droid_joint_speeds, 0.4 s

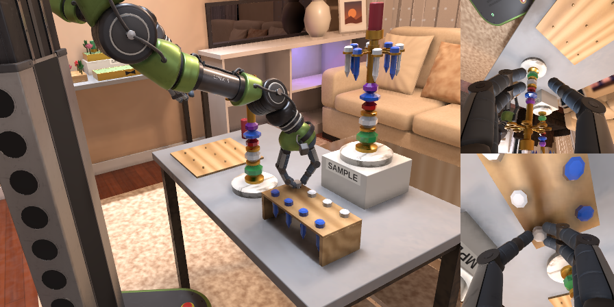R joints -28 11 55 -26 -29 -142, 516 -21 92, 2 0 -100, -99 -14 -2, 13, tips 0 -14 145, 12 16 146, -12 16 146. L joints -22 -54 130 -45 -63 -69, 220 238 269, 31 -14 -94, 42 91 0, 31, tips 0 25 145, 12 -24 147, -12 -24 147. Torso joints 827. Base. Camera 379 -888 538, -3 92 -39, 100 1 -7

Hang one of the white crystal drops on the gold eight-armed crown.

[-0.01, -0.20, 0.89, 0.29, -0.66, -0.37, 1.00, 0.000, 0.000, 0.000, 0.000, 0.000, 0.000, 0.000, 0.000, 0.000, 0.01, 0.00, 0.00, 0.00, 0.01, -0.01, 0.76, 0.000, 0.000, 0.000, 0.000, 0.000, 0.000, 0.000, 0.000, 0.000, 0.000, 0.000, 0.000, 0.000]
